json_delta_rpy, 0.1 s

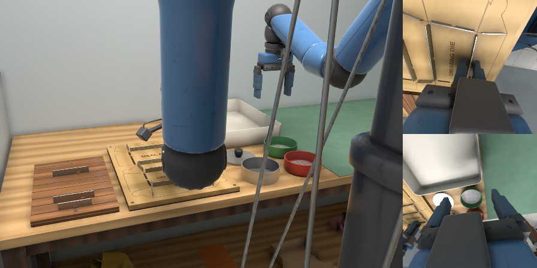R 613 -212 152, 0 0 -100, 0 -100 0, 94. L 410 148 13, 0 0 -100, -100 -3 0, 18. Base. Camera -407 377 446, 88 -31 -35, -33 -94 1

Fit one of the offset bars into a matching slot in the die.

{"left": {"position": {"x": -0.2, "y": -0.3, "z": 2.2}}}
